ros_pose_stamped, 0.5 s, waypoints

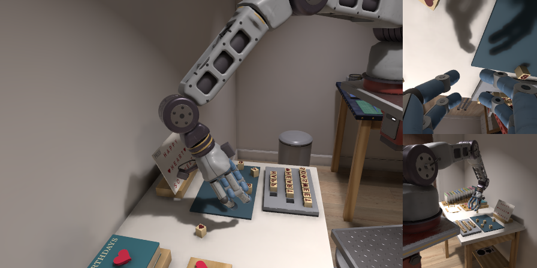R 721 302 79, -50 1 -87, -2 -100 0, 27, tips 18 -21 146, 18 22 147, -18 20 146, -18 -20 146. Base. Camera 800 862 491, 0 -92 -40, -100 3 -6
pose: {position: {x: 0.7206, y: 0.3020, z: 0.0795}, orientation: {x: -0.966, y: 0.010, z: 0.259, w: 0.002}}
gripper: {position: 0.0266}
thumb: {thumb_x: 0.0183, thumb_y: -0.0211, thumb_z: 0.1463}
index: {index_x: 0.0184, index_y: 0.0215, index_z: 0.1468}
middle: {middle_x: -0.0184, middle_y: 0.0204, middle_z: 0.1462}
ring: {ring_x: -0.0184, ring_y: -0.0204, ring_z: 0.1462}
base: {forward: 0.0000, left: 0.0000, turn_left: 0.000}

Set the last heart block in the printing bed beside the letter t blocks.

pose: {position: {x: 0.8013, y: 0.3453, z: 0.0652}, orientation: {x: -0.913, y: 0.317, z: 0.242, w: 0.086}}
gripper: {position: 0.0274}
index: {index_x: 0.0184, index_y: 0.0220, index_z: 0.1467}
middle: {middle_x: -0.0184, middle_y: 0.0206, middle_z: 0.1462}
ring: {ring_x: -0.0184, ring_y: -0.0206, ring_z: 0.1462}
base: {forward: -0.0005, left: 0.0002, turn_left: 0.000}
